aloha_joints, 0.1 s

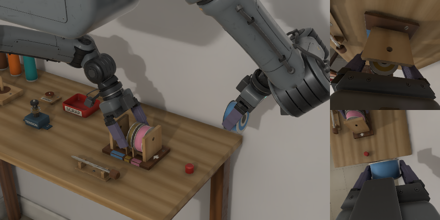R joints 21 34 -33 81 -73 -21 9, 430 -172 152, 0 50 -87, 100 0 0, 81. L joints 5 26 -35 82 -56 -30 -3, 330 95 57, 0 -50 -87, 100 0 0, 94. Torso joints 678. Base. Camera -690 -705 909, 71 48 -51, 55 -83 -2
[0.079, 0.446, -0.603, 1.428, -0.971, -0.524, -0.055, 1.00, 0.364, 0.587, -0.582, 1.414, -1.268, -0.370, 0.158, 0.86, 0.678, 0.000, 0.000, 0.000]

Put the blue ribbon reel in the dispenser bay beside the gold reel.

[0.078, 0.449, -0.601, 1.438, -0.976, -0.527, -0.047, 1.00, 0.364, 0.587, -0.582, 1.414, -1.268, -0.370, 0.158, 0.80, 0.678, 0.000, 0.000, 0.000]
